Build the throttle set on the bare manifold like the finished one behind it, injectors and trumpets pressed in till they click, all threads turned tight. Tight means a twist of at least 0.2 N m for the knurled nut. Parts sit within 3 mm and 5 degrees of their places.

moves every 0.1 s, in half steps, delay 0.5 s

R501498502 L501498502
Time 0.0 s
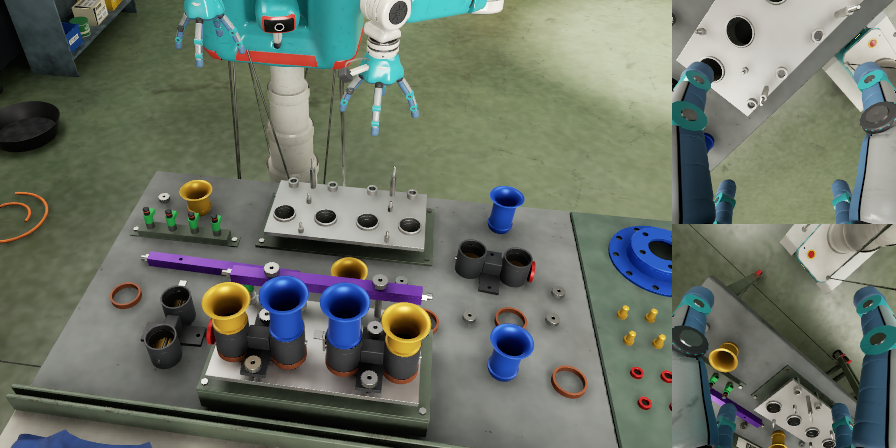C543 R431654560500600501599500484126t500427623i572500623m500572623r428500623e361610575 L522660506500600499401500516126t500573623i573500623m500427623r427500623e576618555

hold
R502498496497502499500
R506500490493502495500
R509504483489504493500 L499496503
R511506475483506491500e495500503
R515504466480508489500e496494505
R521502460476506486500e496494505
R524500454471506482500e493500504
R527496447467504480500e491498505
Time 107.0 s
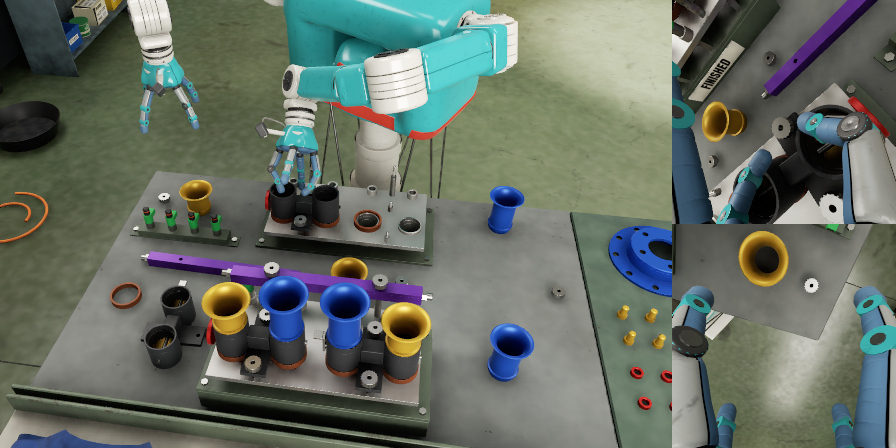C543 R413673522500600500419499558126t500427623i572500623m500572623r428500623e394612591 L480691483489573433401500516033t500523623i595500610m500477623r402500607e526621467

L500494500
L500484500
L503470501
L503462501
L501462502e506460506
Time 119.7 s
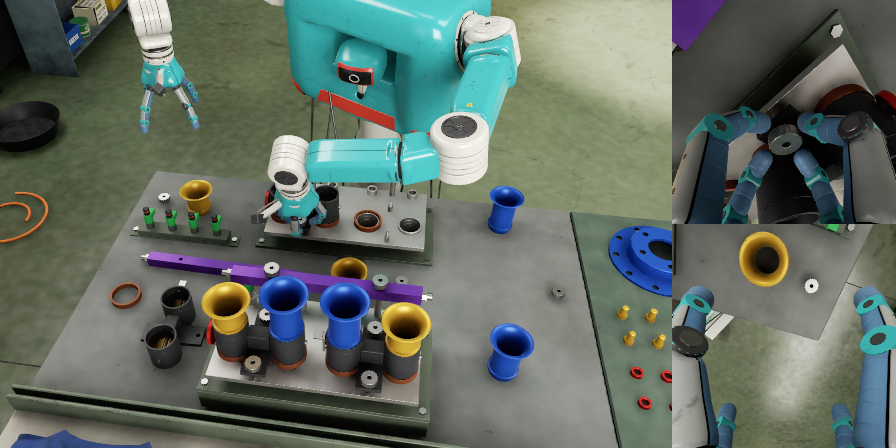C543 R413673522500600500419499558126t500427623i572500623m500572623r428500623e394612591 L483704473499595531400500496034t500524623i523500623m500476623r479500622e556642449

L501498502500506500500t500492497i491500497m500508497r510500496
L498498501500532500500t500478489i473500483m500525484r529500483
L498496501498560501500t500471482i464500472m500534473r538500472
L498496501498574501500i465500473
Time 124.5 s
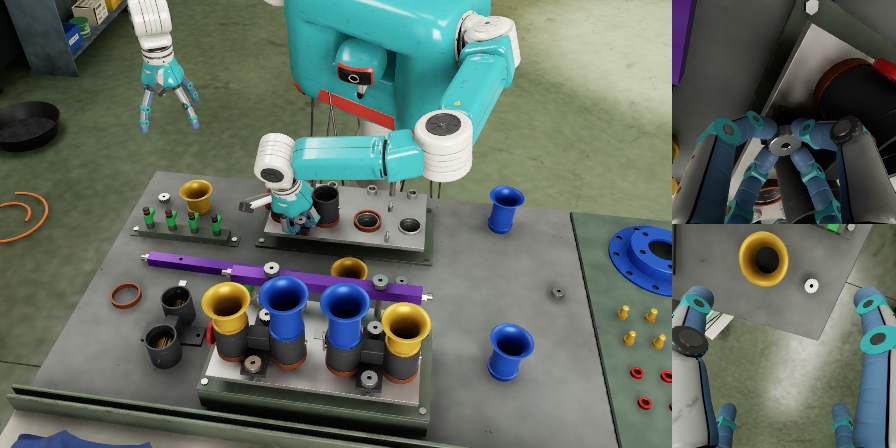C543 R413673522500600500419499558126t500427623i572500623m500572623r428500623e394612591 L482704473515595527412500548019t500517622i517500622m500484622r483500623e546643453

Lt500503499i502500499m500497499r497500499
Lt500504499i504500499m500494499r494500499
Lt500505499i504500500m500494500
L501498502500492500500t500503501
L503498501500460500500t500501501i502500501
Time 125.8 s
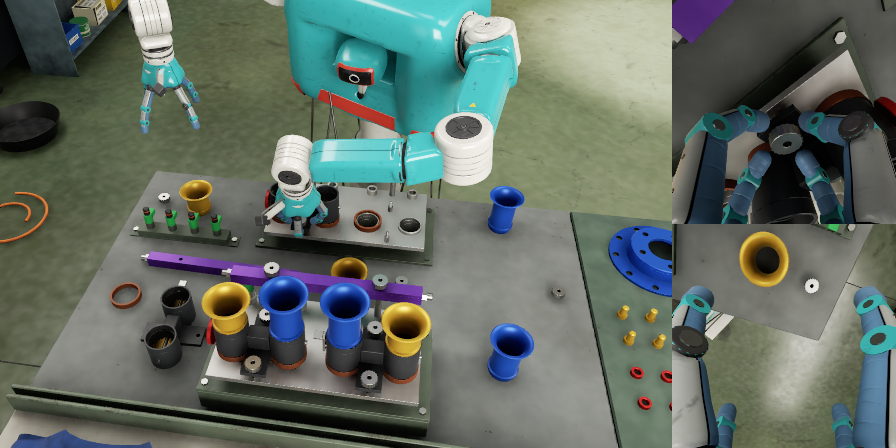C543 R413673522500600500419499558126t500427623i572500623m500572623r428500623e394612591 L483704473496595531401500488034t500524623i524500623m500476623r477500623e556642449

L501498502500508500500t500480488i470500481m500529481r529500481
L500498500500540500500t500476484i466500476m500532475r533500476
L498496501500572500500t500479486i470500480m500529479r529500479
L499496503500566500500t500477485i469500478m500531477r532500477
L499496503500544500500t500474482i465500473m500535472r536500472
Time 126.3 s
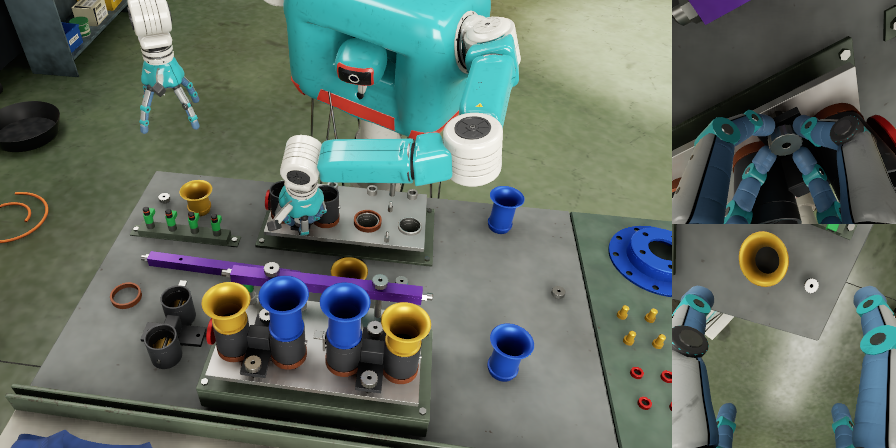C543 R413673522500600500419499558126t500427623i572500623m500572623r428500623e394612591 L483704473494595531402500481023t500519624i519500623m500482624r481500624e557642449

L499496503500526500500t500470476i461500464m500539463r540500464
L502498503500514500500t500469475i460500463m500540462r538500467
L502498503r538500466
L502498503498504501500t500468474i460500462m500540460r538500465
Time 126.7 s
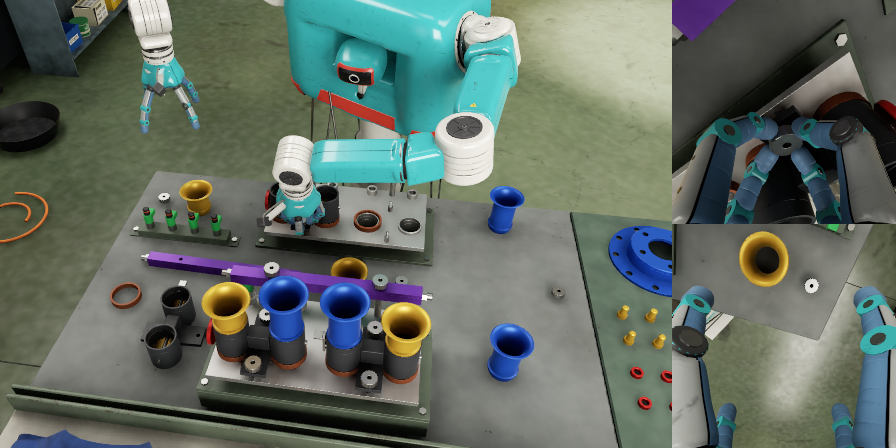C543 R413673522500600500419499558126t500427623i572500623m500572623r428500623e394612591 L482704473505595531401500515020t500517622i516500622m500485622r483500622e551642451

hold
hold
Lt500482489i475500484m500525483r524500485
Lt500501500i499500500m500501500r501500500
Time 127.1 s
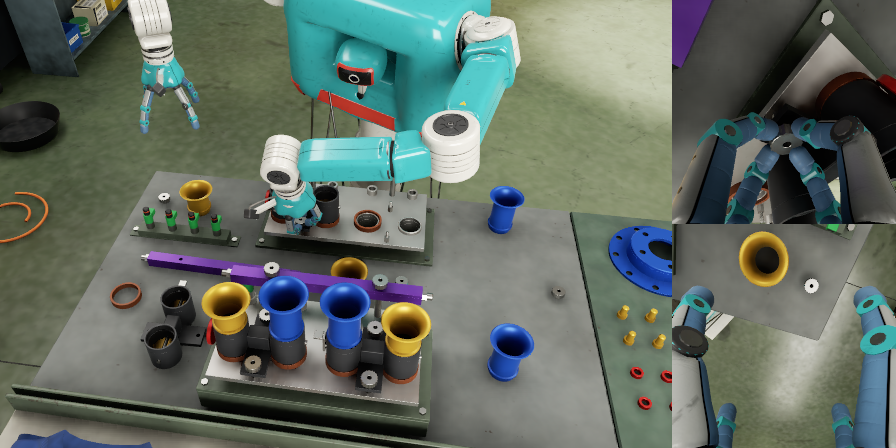C543 R413673522500600500419499558126t500427623i572500623m500572623r428500623e394612591 L482704473510595530405501531019t500517622i515500621m500485622r485500621e549642452

L502498503498500501500t500501500i501500500m500499500r499500500
Lt500502500i502500500m500498500r497500500
L502498503501498502500t500503499i502500499m500497499r495500500
Lt500503500i502500500r495500501
Li502500500m500498500r495500501
L501498502498494501500i502500499r498500500
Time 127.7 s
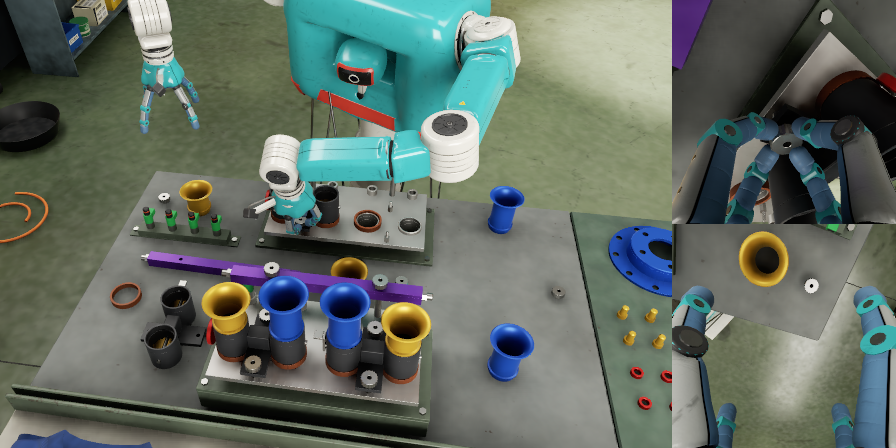C543 R413673522500600500419499558126t500427623i572500623m500572623r428500623e394612591 L482704473511595530405501532022t500519623i517500622m500484623r485500621e549642452

L503498501497470499500m500499500r500500501
L503498501499446498500r501500500
L504498502500436500500t500499500i500500501
L504498502500438500500t500497501i500500502m500502501r500500502
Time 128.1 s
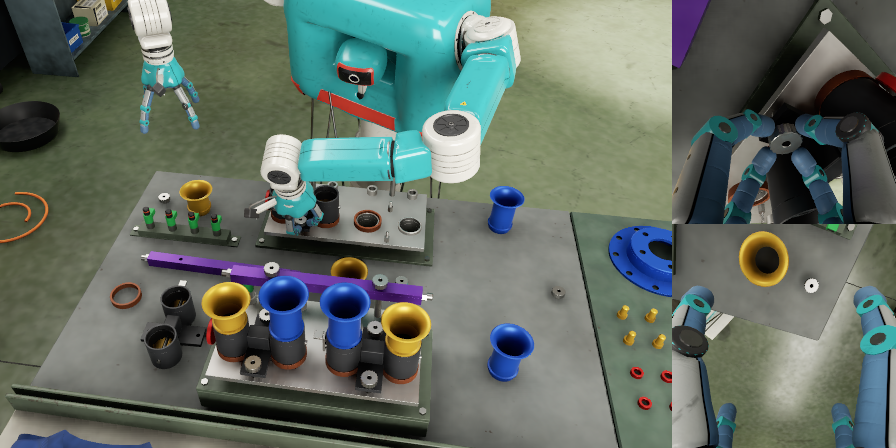C543 R413673522500600500419499558126t500427623i572500623m500572623r428500623e394612591 L483704473510595530405500531028t500522622i520500622m500481622r480500621e549643451

L503496501500462500500t500496501i493500502m500503501r501500502
Lt500495501i497500501m500504501
Lt500496500i495500500m500504500r504500500
L501498502t500492496i490500495m500509496r509500496
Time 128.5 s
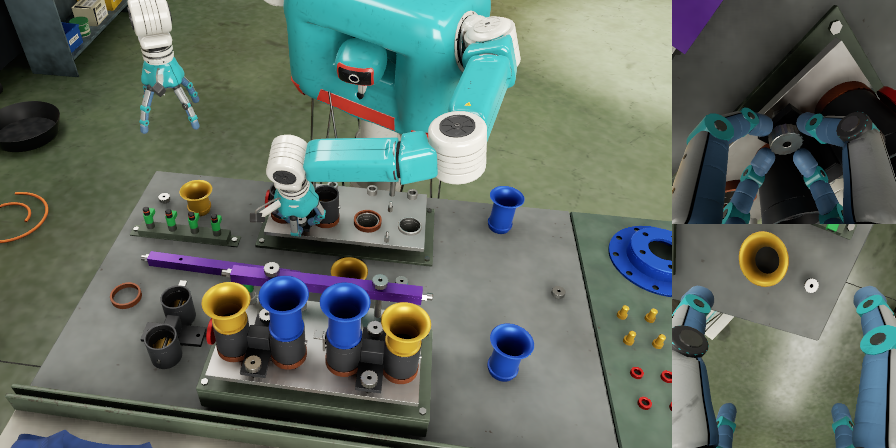C543 R413673522500600500419499558126t500427623i572500623m500572623r428500623e394612591 L483704473502595531400501504030t500523623i521500621m500480622r480500621e554642449

Lt500480488i472500483m500526483r526500484
L501498502500506500500t500478486i469500479m500529479r530500480
L501498502500526500500t500480488i472500482m500527482r527500483
L501498502500546500500t500479487i471500481m500528481
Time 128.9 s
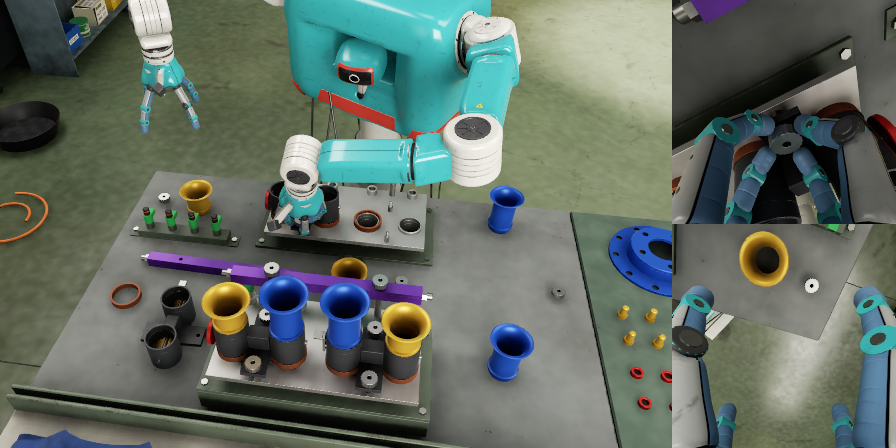C543 R413673522500600500419499558126t500427623i572500623m500572623r428500623e394612591 L483704473494595531402500481024t500519624i519500624m500482624r480500623e557642449

L501498502500544500500t500476485i467500476m500533476r527500482
L501498502500530500500t500473481i463500470m500536470r531500477
L502498503498518501500t500471479i461500466m500539465r534500473
L504498502498512501500i462500467r534500474
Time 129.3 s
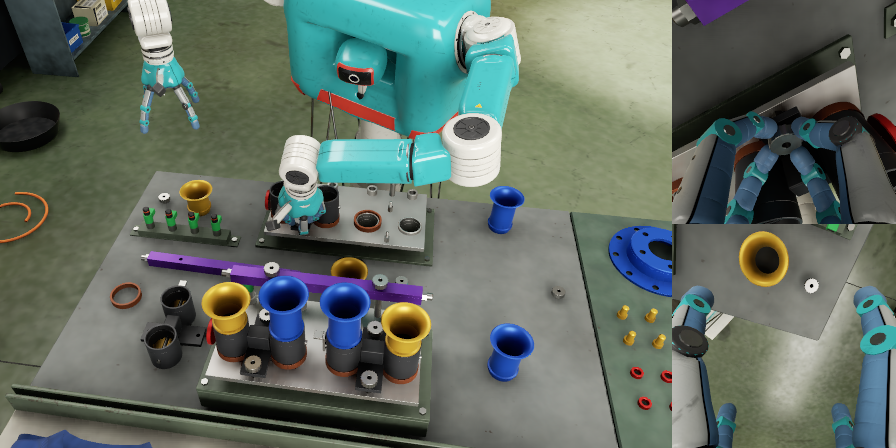C543 R413673522500600500419499558126t500427623i572500623m500572623r428500623e394612591 L482704473497595531401500489020t500517623i517500623m500484622r485500620e556642449

Lt500472479m500538466
hold
hold
L503496501500500500500
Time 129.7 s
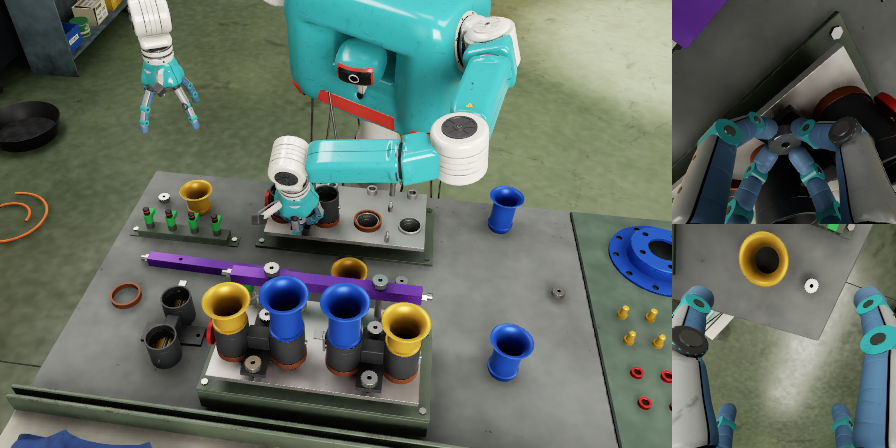C543 R413673522500600500419499558126t500427623i572500623m500572623r428500623e394612591 L482704473504595531401500512019t500516622i516500622m500484623r485500620e552643450

hold
hold
hold
L504498502498502501500t500482489i474500483m501527482r522500486
Lt500497498i495500498m500505498r504500498
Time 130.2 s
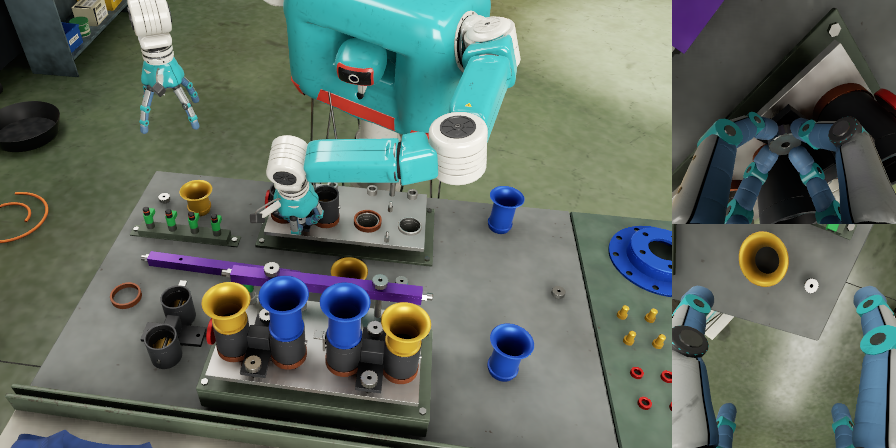C543 R413673522500600500419500558126t500427623i572500623m500572623r428500623e394612591 L482704473505595532401500514019t500516622i516500622m500484623r485500621e552643450

Lt500501500i501500500m500499500r499500500
Lt500502500i502500500m500498500r497500501
Lt500503500i502500500m500497500r496500501
L502498503498500501500t500504500i505500500m500494500r493500502
Lt500505500i506500500r490500502
L501498502500492500500t500503500r489500502
L503498501500462500500r491500502
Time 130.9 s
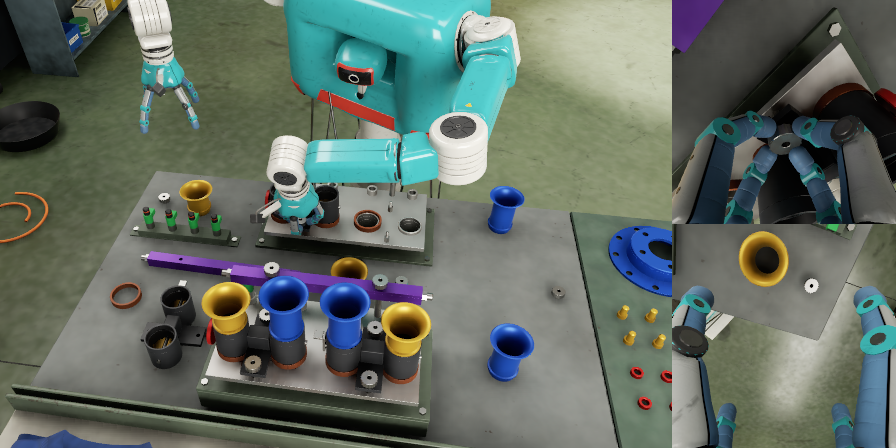C543 R413673522500600500419499558126t500427623i572500623m500572623r428500623e394612591 L482704473505595531401500514024t500519623i518500623m500482623r485500620e552643450

L504498502500436500500t500496500i496500500m500505500r499500502
L503498505500452500500t500495500i490500500m500505500r508500501
Lm500505500r510500500
Lt500495500i495500500m500505500r505500500
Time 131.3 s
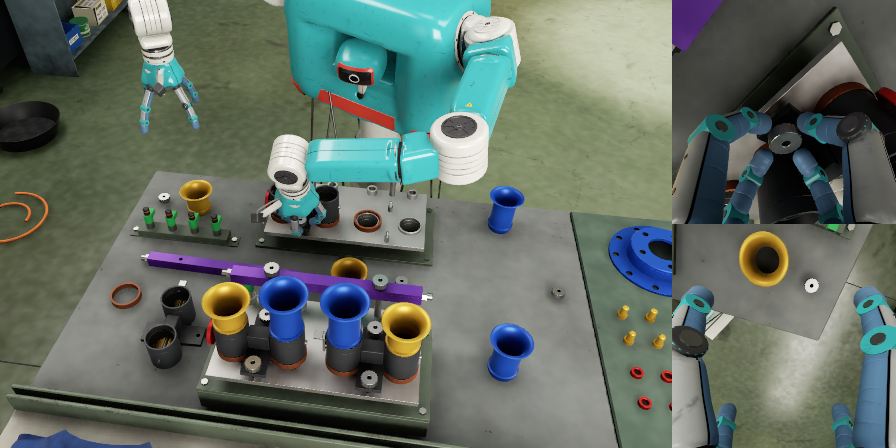C543 R413673522500600500419499558126t500427623i572500623m500572623r428500623e394612591 L483704473504595531401500512034t500524623i524500623m500477623r478500622e552643450

L500498500t500499499i498500499m500502499r501500499
Lt500486493i478500487m500521488r521500488
L501498502500506500500t500474483i463500472m500535473r536500472
L500498500500528500500t500475484i465500473m500532475r535500474
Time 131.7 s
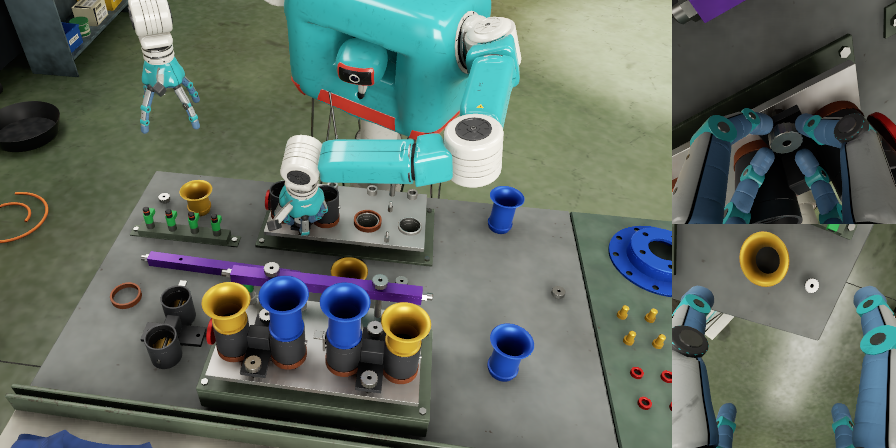C543 R413673522500600500419499558126t500427623i572500623m500572623r428500623e394612591 L483704473494595531402500481027t500520623i519500624m500481623r481500623e557642449

L498498501500546500500m500532476
L501498502498544501500t500473480i463500468m500536469r534500473
L501498502498530501500t500471478i460500463m500539463r537500468
L502498503500518500500t500469474i458500458m500542457r540500462
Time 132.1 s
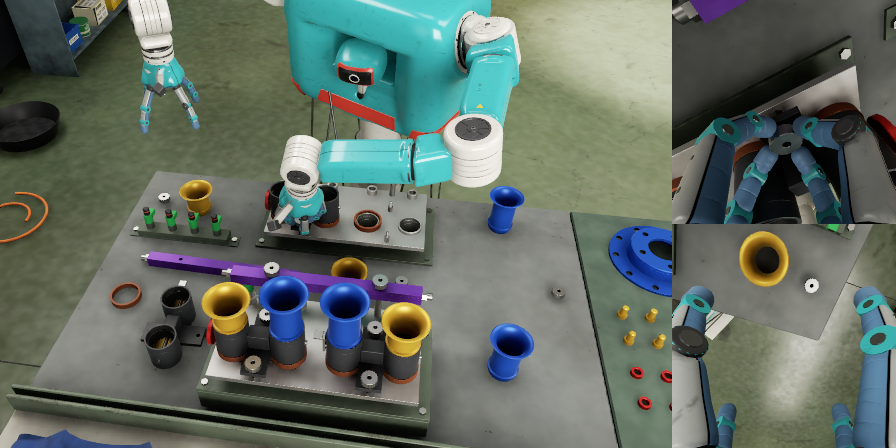C543 R413673522500600500419499558126t500427623i572500623m500572623r428500623e394612591 L483704473495595531402500482020t500518622i517500622m500485622r483500622e557642449

L504498502500512500500t500469475i459500459
Li459500460r540500461
hold
hold
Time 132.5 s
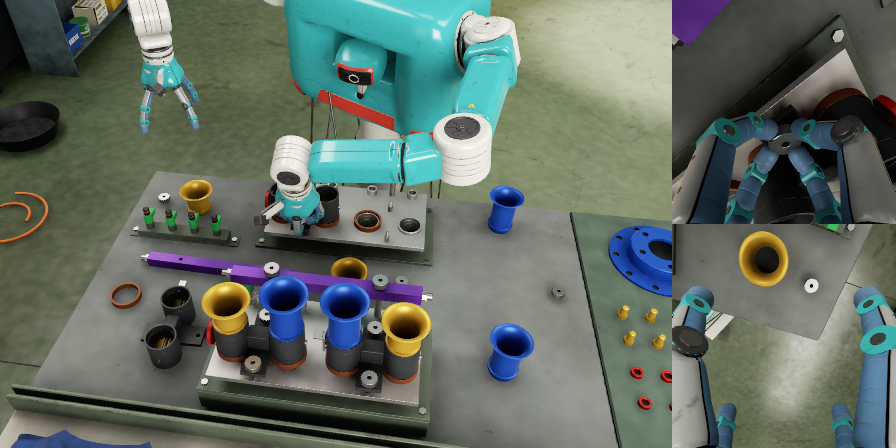C543 R413673522500600500419499558126t500427623i572500623m500572623r428500623e394612591 L482704473503595531400500510019t500516621i515500621m500484622r485500621e553643450

L501496502500500500500
hold
hold
hold
L501496502500500500500
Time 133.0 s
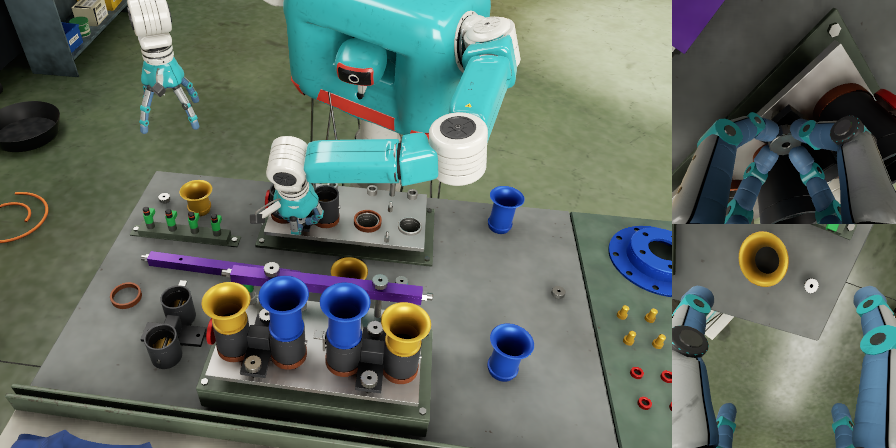C543 R413673522500600500419499558126t500427623i572500623m500572623r428500623e394612591 L482704473505595532401500514019t500516621i515500621m500484622r485500621e552643450

hold
hold
hold
Lt500477484i468500475m500534472r532500475
Lt500493496i489500495m500512494r511500495
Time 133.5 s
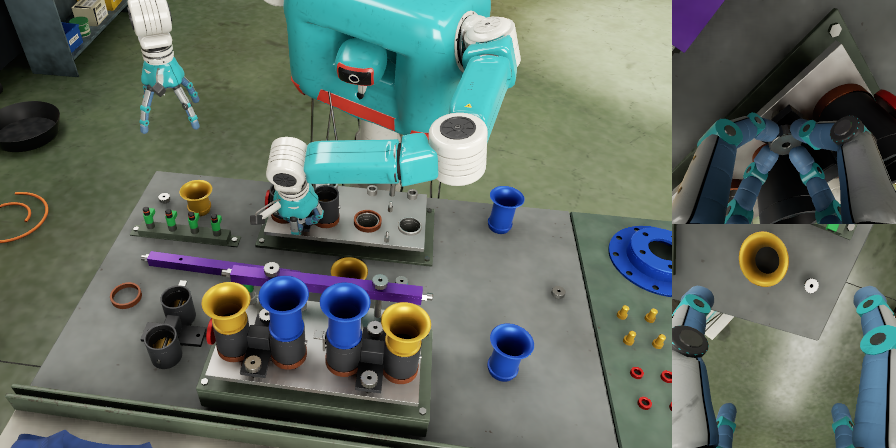C543 R413673522500600500419499558126t500427623i572500623m500572623r428500623e394612591 L482704473505594533401501512019t500516621i515500621m500484622r485500621e552643451

Lt500501500i501500500m500499500r499500500
Lt500502500i502500500m500498500r498500500
L501498502t500503500i502500500m500498500r496500500
Lt500504500i504500500m500496500r494500501
Lt500506501i507500501m500493500r493500502
Li507500501r493500501
Lr495500501
hold
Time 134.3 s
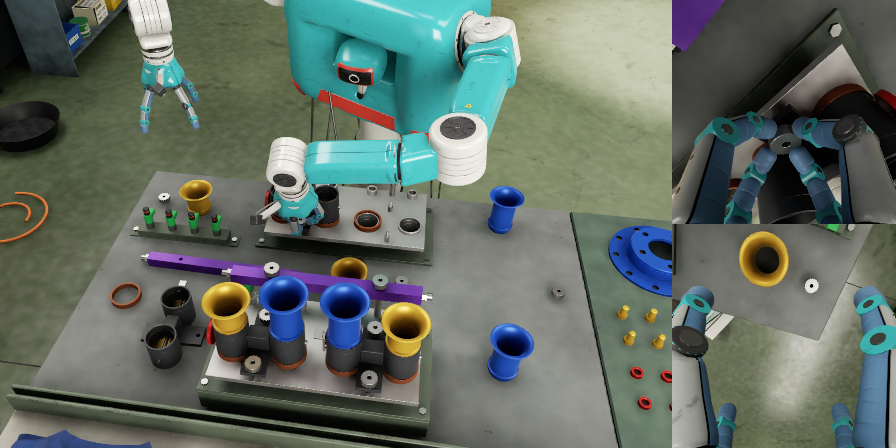C543 R413673522500600500419499558126t500427623i572500623m500572623r428500623e394612591 L482704473505594533401501513024t500519622i518500622m500481623r484500621e552643451

hold
L502498503498502501500t500501500r498500500
L505498504497504502500r498500500
Lr497500501
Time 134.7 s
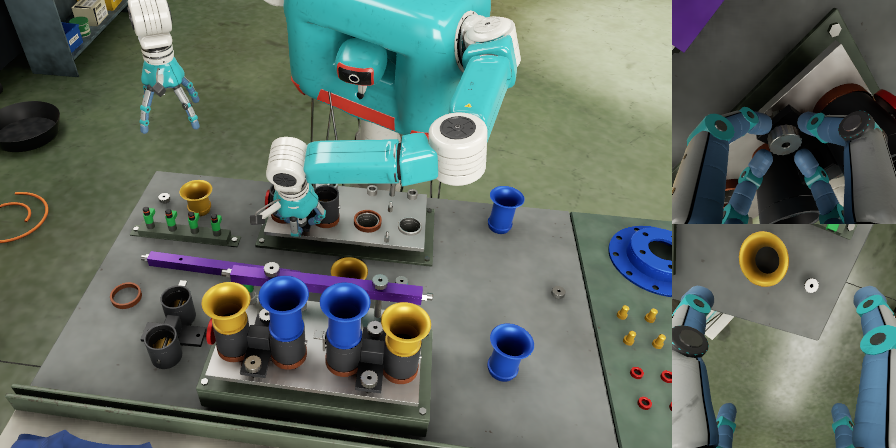C543 R413673522500600500419499558126t500427623i572500623m500572623r428500623e394612591 L482704473505594533401501513036t500525623i524500623m500476623r477500622e552643451

hold
hold
L502496503t500497500i497500500m500503500r501500501
L502482503497502499500t500491497i487500495m500513495r512500496
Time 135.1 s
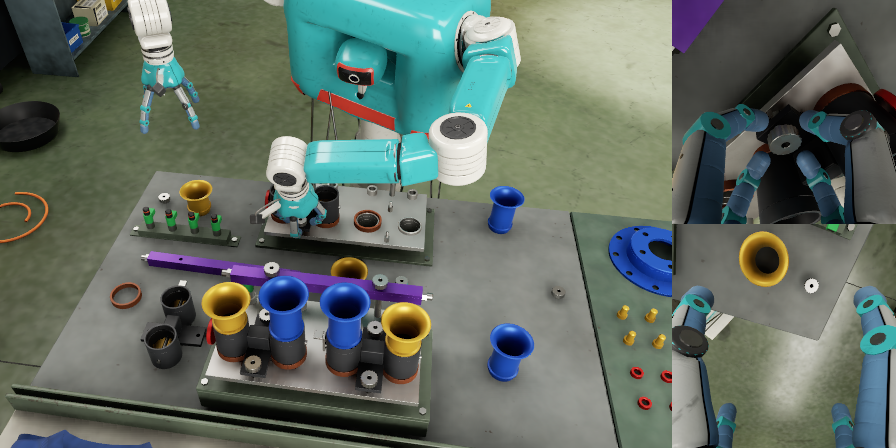C543 R413673522500600500419499558126t500427623i572500623m500572623r428500623e394612591 L482704473505595531401500514038t500526623i525500623m500474623r476500622e552643450

L502464503493498500500t500479490i470500484m500530484r529500484
L500450504482490497500t500471482i461500471m500539471r539500470
L501446513469482495500t500482490i474500483m500524484r525500483
L503454529464480493500t500515508i518500509m500484509r482500509
L506466543462480494500m500483509
L508480553463480496500
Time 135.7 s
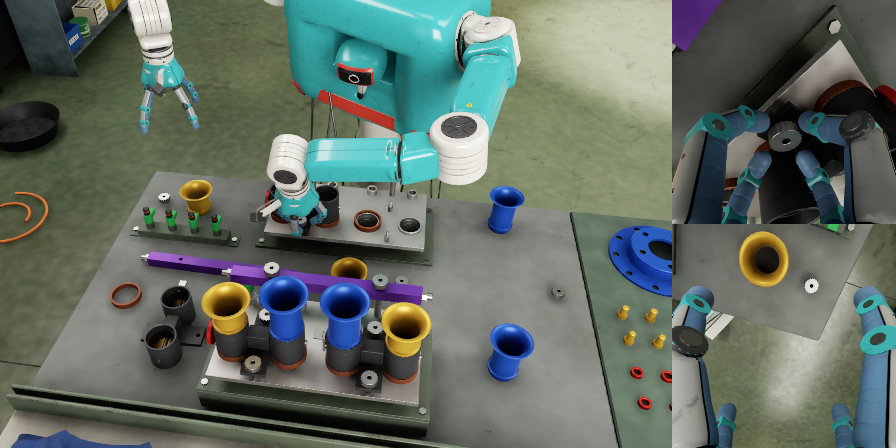C543 R413673522500600500419499558126t500427623i572500623m500572623r428500623e394612591 L483702473505595530401500515025t500520621i518500620m500482620r482500621e552640450

L509486559462478499500i509500503r491500503
L510488561461478500500
L509492559463480501500m500499500
L507498556466484501500
